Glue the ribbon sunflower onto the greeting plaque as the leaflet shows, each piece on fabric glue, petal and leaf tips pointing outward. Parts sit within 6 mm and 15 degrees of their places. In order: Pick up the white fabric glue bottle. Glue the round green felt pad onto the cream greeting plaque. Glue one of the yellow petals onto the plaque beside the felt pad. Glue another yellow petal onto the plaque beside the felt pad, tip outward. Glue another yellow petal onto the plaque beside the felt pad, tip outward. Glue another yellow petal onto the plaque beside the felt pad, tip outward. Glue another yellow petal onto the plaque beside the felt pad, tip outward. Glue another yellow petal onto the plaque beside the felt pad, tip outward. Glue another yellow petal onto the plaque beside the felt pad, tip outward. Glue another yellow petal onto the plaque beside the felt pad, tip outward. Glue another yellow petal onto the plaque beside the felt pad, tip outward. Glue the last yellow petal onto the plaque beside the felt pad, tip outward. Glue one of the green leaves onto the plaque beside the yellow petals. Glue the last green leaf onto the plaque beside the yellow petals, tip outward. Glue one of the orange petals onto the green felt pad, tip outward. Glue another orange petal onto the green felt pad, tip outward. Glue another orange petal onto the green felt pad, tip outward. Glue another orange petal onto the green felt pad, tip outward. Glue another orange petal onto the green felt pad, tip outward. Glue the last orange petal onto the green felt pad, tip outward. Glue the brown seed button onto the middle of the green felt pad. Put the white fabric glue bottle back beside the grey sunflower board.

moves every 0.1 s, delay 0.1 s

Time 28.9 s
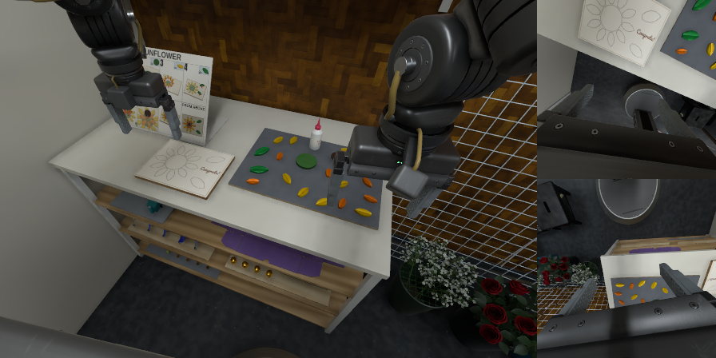C548 R541579305500600500402500518110e595484279 L437584358500600500598500482110e395503314 E511548

hold
R500498500 L500498500
R500494500e500494500 L500494500e500494500
R500488500e500488500 L500488500e500488500
R500482500e500482501 L500482499e500482500
R500478499e500478500 L500477499e500478500
R500473500e501475498 L500472500e500475499
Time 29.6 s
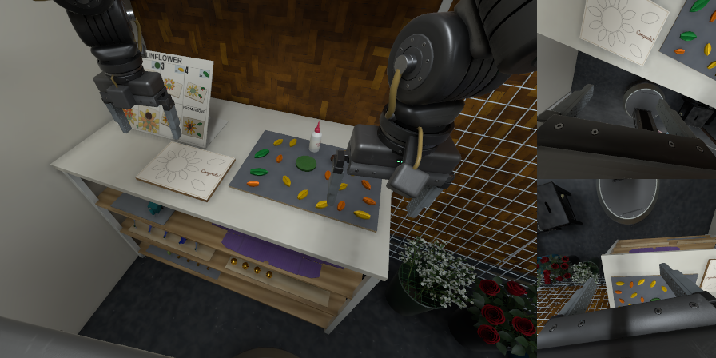C548 R541578305500600500402500518110e595483279 L437584358500600500598500482110e395503314 E511548

R500471500e501474497 L500471500e501474499
R500473500e501475498 L501474500e501475499
R501476499e500476499 L501476500e500477500
R500477500e500477500 L500477500e500477500
R500478500e500478501 L500478500e500478500
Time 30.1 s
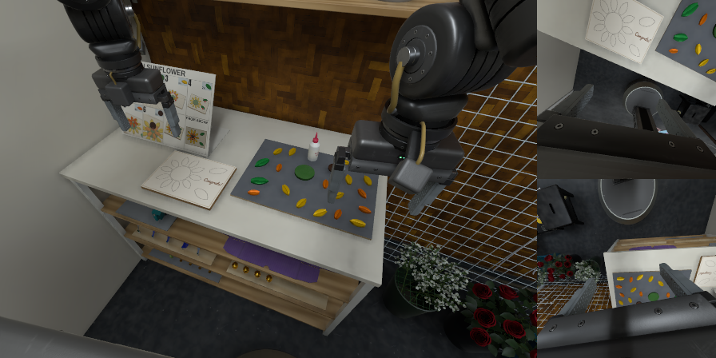C548 R541577305500600500402500518110e595483278 L437582358500600500598500482110e395502313 E511548

R500477500e500478500 L500478500e500477500
R500478499e500477500 L500478500e500478500
R500477500e500477500 L500477500e500477500
R500477500e500477500 L500476499e500477500
R500478500e500478501 L500478500e500477500
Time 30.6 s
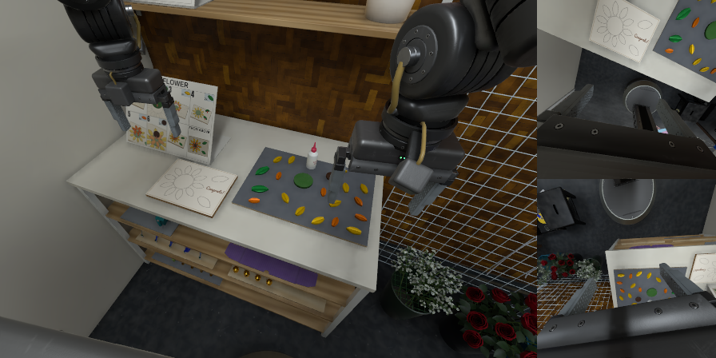C548 R541577305500600500402500518110e595483278 L437582358500600500598500482110e395502313 E511548

R500479500e500478501 L500479500e499478500
R500477500e500477500 L500477500e500477500
R500476500e500476499 L500476500e500477500
R500477499e500477500 L500477500e500477500
R501477499e500477500 L500477499e500477500
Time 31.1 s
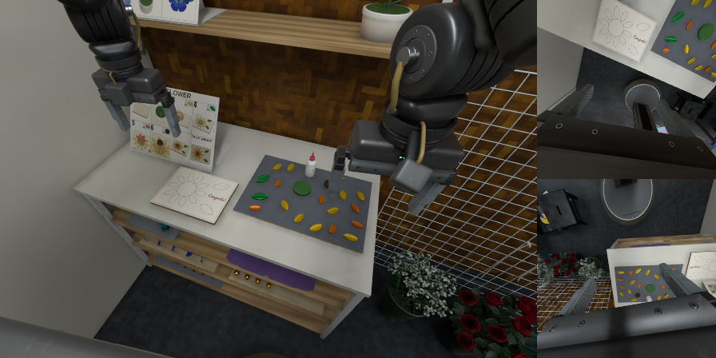C548 R541577305500600500402500518110e595483278 L437582358500600500598500482110e395502313 E511548

R500478500e500477501 L500478499e500477500
R500480500e500478502 L500480500e499479501
R500486500e499482504 L500486500e499483502
R500492500e500489503 L500492500e499490502
hold
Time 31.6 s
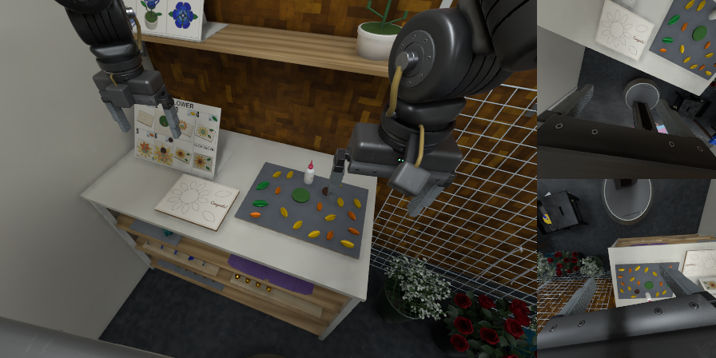C548 R541578305500600500402500518110e595483279 L437583358500600500598500482110e395503314 E511548

hold
hold
hold
hold
hold
L503503500500502499500
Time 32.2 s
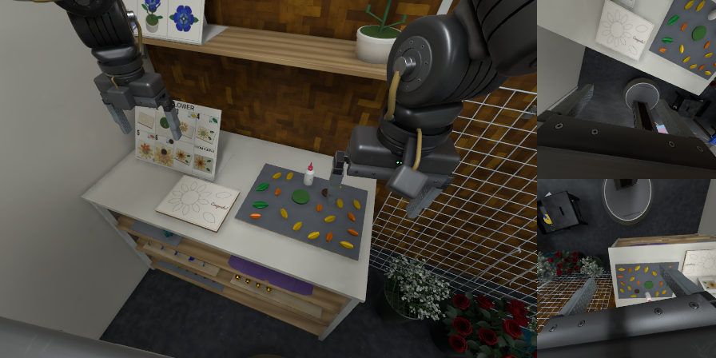C548 R541579305500600500402500518110e595484280 L437584358500600500598500482110e395503314 E511548

L510509501499506496500
L520518501497513492500
L530527501496519488500
L539535499496524484500
L548541496497529479500
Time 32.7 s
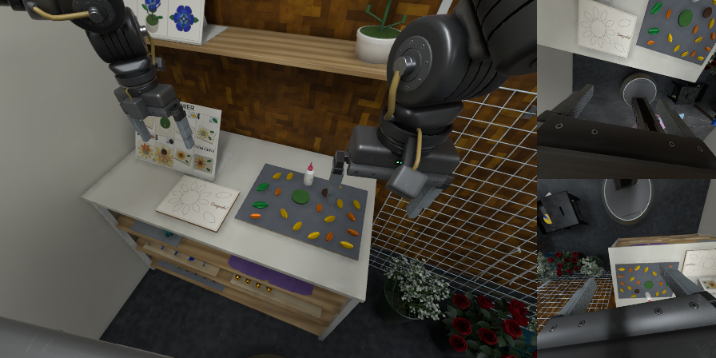C548 R541579305500600500402500518110e595484280 L445592358511599495592488464110e395508317 E511548

L555543492499532475500
L558542489501533471500
L559539486503533467500
L557534484506532464500
L553528483509528463500
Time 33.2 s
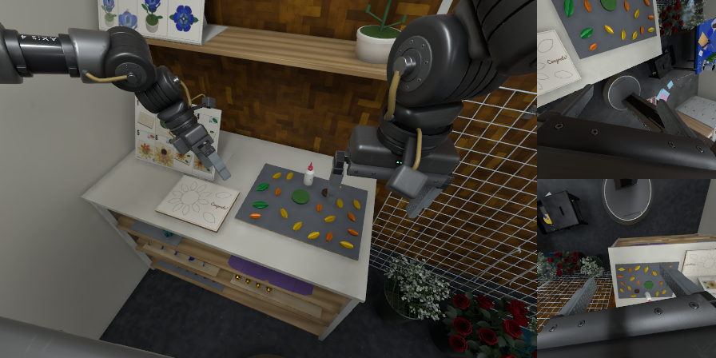C548 R541579305500600500402500518110e595484279 L472612353547586479548456424110e394529326 E511548

L548522483511524463500
L541516485513519464500
L533511487514514466500
L525508490514510469500
L519505493514507474500
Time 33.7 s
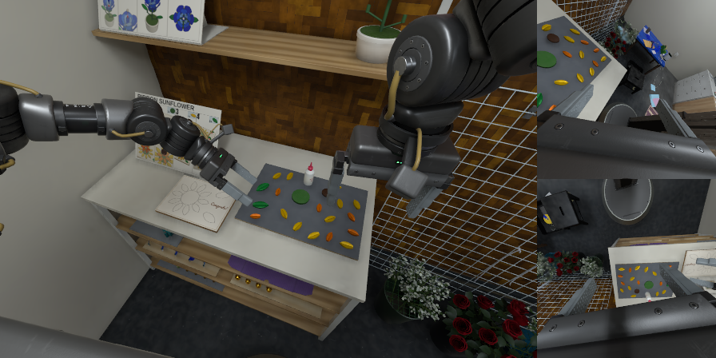C548 R541579305500600500402500518110e595484279 L493621346579554471492462408110e391554329 E511548

L513503495512504479500
L508502497509501485500
L504501498505500491500
L502500499503500495500
hold
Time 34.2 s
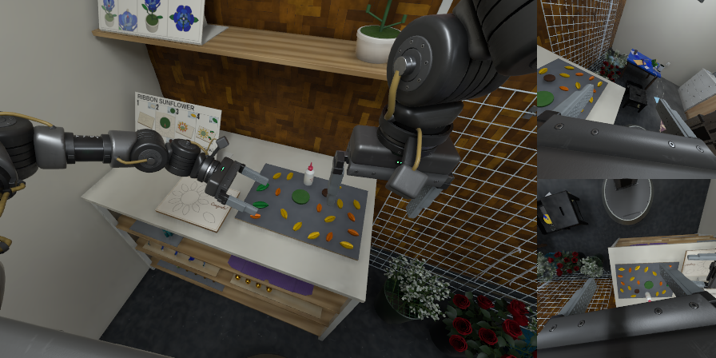C548 R541579305500600500402500518110e595484279 L497622344590535473479480404110e388566326 E511548

hold
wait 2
L501500499501500500500
L502501499503501499500
L504501499505502498500
L506502499508503496500
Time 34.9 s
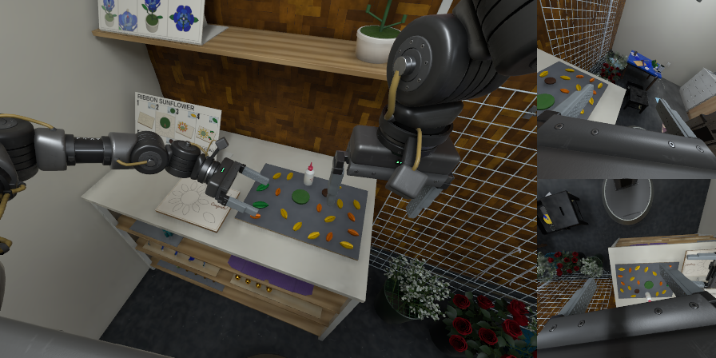C548 R541579305500600500402500518110e595484279 L498622344590535474478483404110e388567326 E511548

L508503498510503495500e503510500
L510505497513504493500e503515499
L512505497516505492500e505514500
L513505497519505491500e505514500
L515505496521505490500e506515500
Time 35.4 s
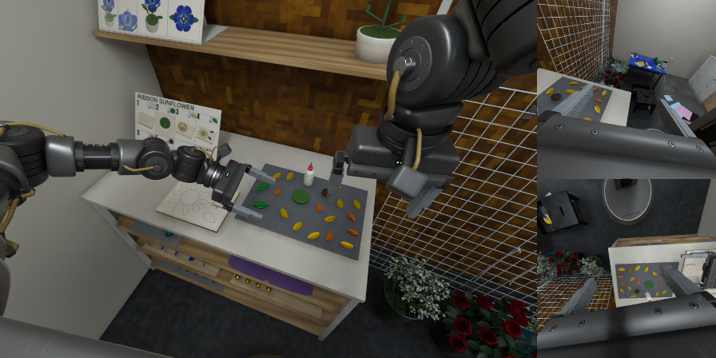C548 R541579305500600500402500518110e595484279 L502624343592531474472503404110e390572326 E511548

L517506495523505489500e508518500
L518506495525505488500e508520499
L518506496527505487500e509522498
L519507495529504487500e509524497
L520507495531503486500e510525496
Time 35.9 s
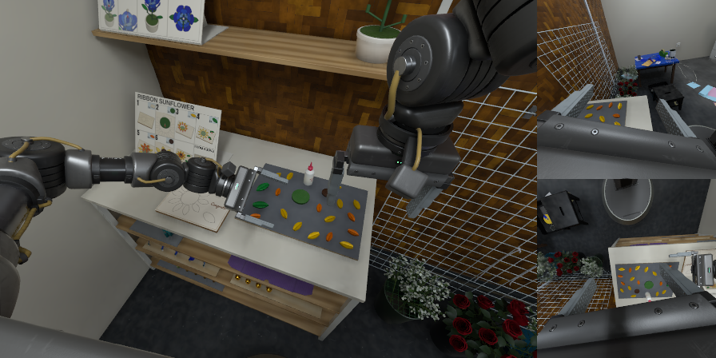C548 R541579305500600500402500518110e594484279 L510627341594523477468545417110e394580326 E511548

L520507494532502486500e510526495
L520507494533501486500e510526494
L520507495535500486500e510528492
L520507494536498486500e511529491
L519507496537496487500e510529489
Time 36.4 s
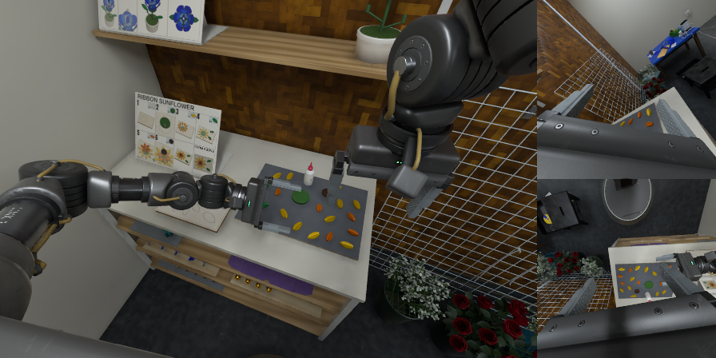C548 R541579305500600500402500518110e595484279 L520631339598512483481587455110e399593324 E511548

L518507495537495488500e510530487
L517507496537494489500e510530485
L516507496537493490500e511530484
L514507497536491492500e510529483
L513508498535490493500e510528482
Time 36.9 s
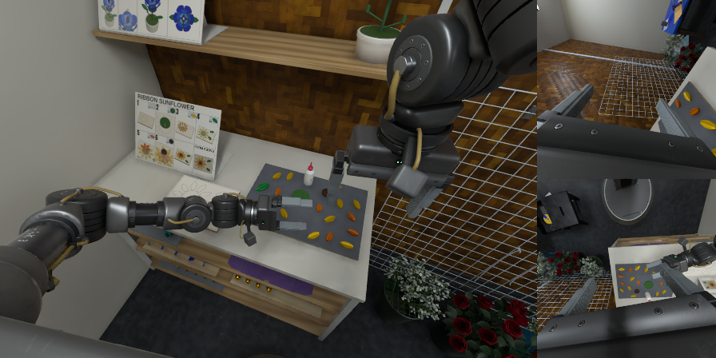C548 R541579305500600500402500518110e595484279 L528634337600499494501599514110e404607318 E511548

L512509498535489495500e510528480
L510509499534488496500e510526480
L508509499533487498500e509525479
L507509499531487499500e509524479
L506509500529487501500e508522479
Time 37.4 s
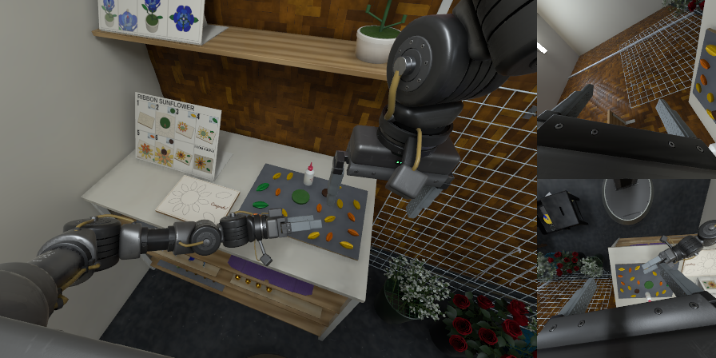C548 R541579305500600500402500518110e595484279 L534638336599490509501575567110e409620309 E511548

L504510500527487502500e508521479
L503510501526487503500e507519479
L502510500524488504500e507517480
L501509500521488504500e506515481
L500509500519489505500e505513482
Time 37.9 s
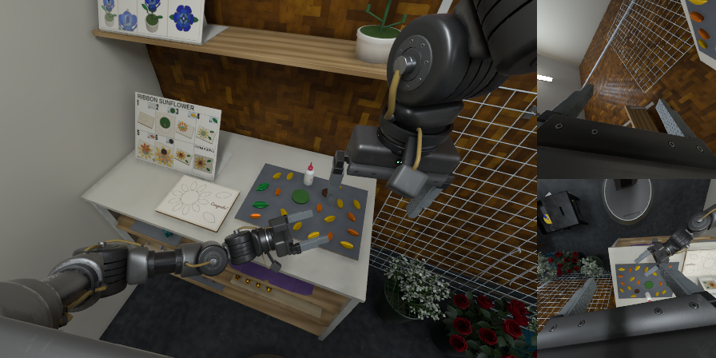C548 R541579305500600500402500518110e595484279 L536643336596486525482537591110e413629299 E511548

L499509500517490505500e505511484
L499508500514492505500e504510486
L499508500512493505500e503508487
L499506501510494504500e503507490
L499505500508495503500e503505492
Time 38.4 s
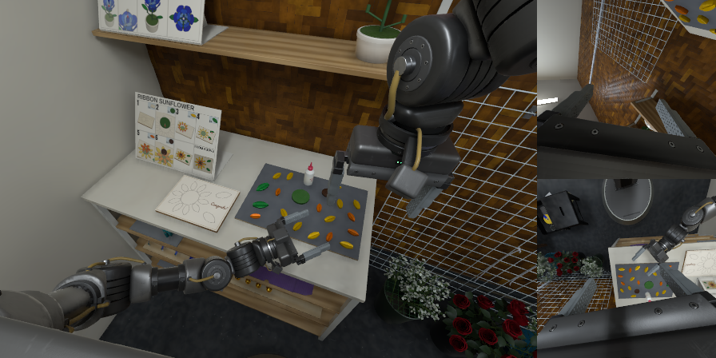C548 R541579305500600500402500518110e595484279 L535647336592486535466510593110e415635292 E511548

L499503500506496503500e502504494
L500502500
hold
hold
hold
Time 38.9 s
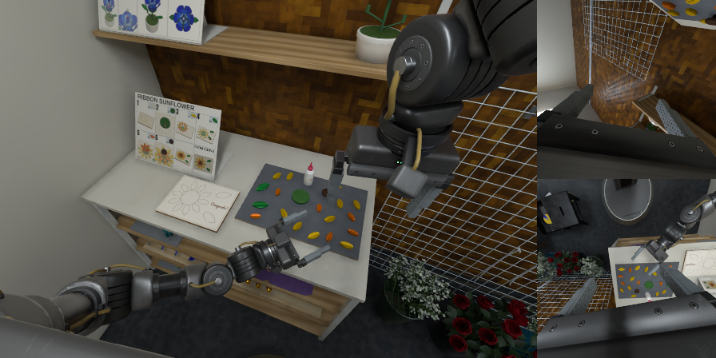C548 R541579305500600500402500518110e595484279 L535649336591486539460500592110e416636289 E511548

B500500501
B500500506
B500500514
R500500500 B500500524
R499500500 L498500500 B500500533
B500500541
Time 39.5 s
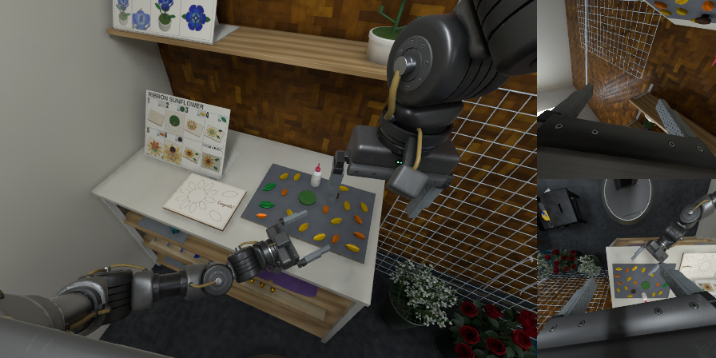C548 R541579305500600500402500518110e595484278 L535649336591486539460500592110e416636290 E511548

B500500547
R499500500 B500500555
L500500500500499500500 B500500561
L499500500 B500500567
B500500572
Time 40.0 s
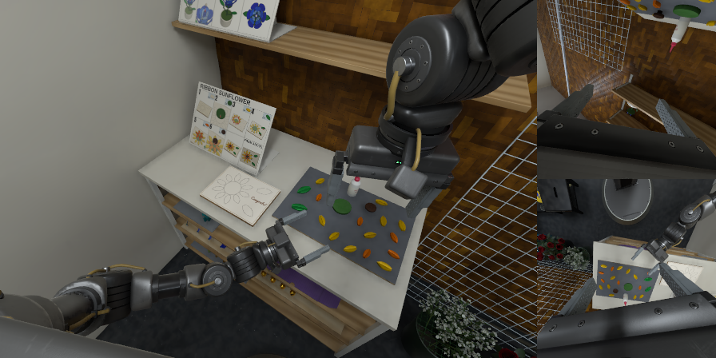C548 R541579305500600500402500518110e596484277 L535649336591486540460500592110e417636291 E511548

R499500500 B500500577
B500500580
B500500583
B500500585
B500500584
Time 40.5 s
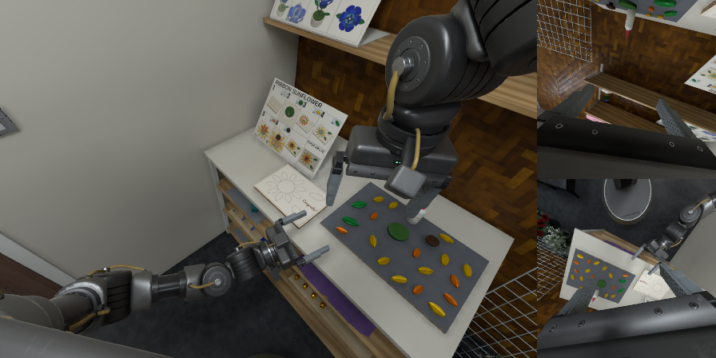C548 R540579305500600500402500518110e596484277 L535649336591486540460500591110e417636291 E511548

B500500585
B500500583
B500500581
B500500579
B500500575
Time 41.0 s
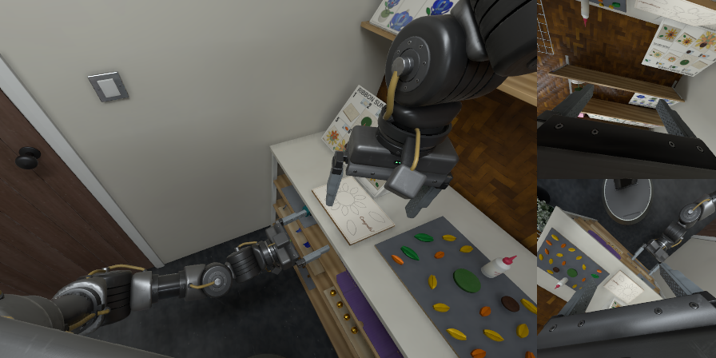C548 R540579305500600500402500518110e596484277 L535649336591486540460500591110e417636291 E511548

B500500570
B500500564
B500500559
B500500552
B500500544
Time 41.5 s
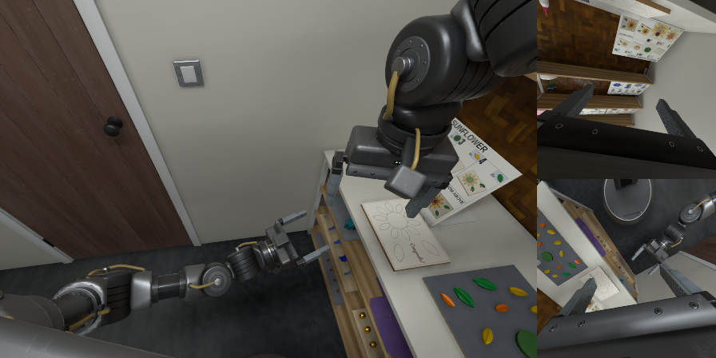C548 R540579305500600500402500518110e596484278 L535649336591486540460500591110e417636290 E511548

B500500536
L501500500 B500500528
R502499499 B500500520
B500500511
L502499499 B502500503
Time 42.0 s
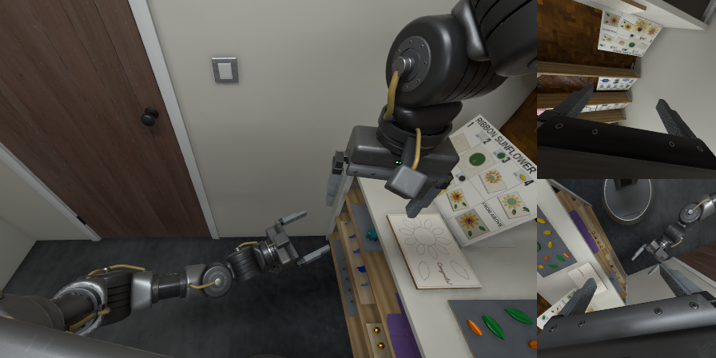C548 R541579305500600500402500518110e595484279 L535649336591486540460500591110e416636289 E511548

B509500496
L501500500500501500500 B519500490
B530500485
B540499480
R502502505 L502502504500500500500 B548499475
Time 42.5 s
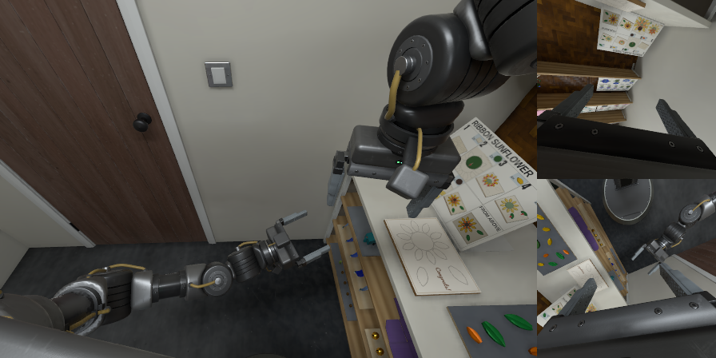C548 R541578305500600501402500518110e594484279 L535648337591486539460500592110e415636287 E511548

L502501502 B556499473
B561498472
B566498468
B569498468
B570498468
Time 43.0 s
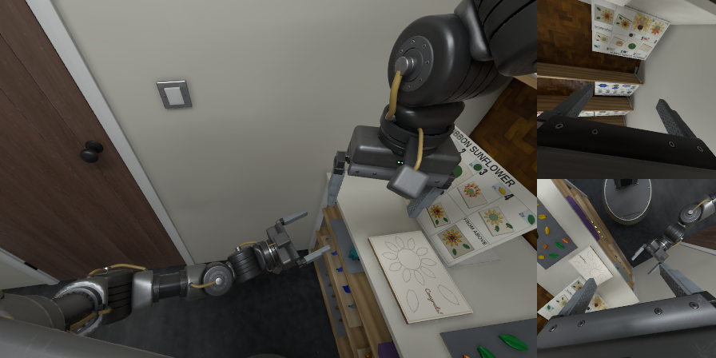C548 R541579305500600500402500518110e594484277 L535649337591486539460500592110e414636285 E511548

B567498468
B564498469
B560498472
B554499475
B546499479
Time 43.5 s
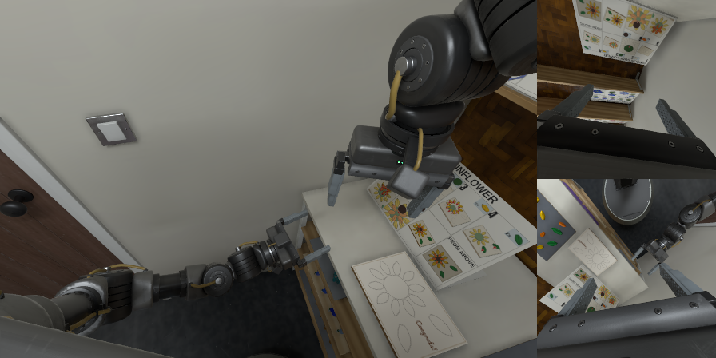C548 R541579305500600500402500518110e594484277 L535649336591486539460500592110e414636285 E511548

B537499482
R498499497 B527499487
L499498497 B516500493
B506500496
B501500490
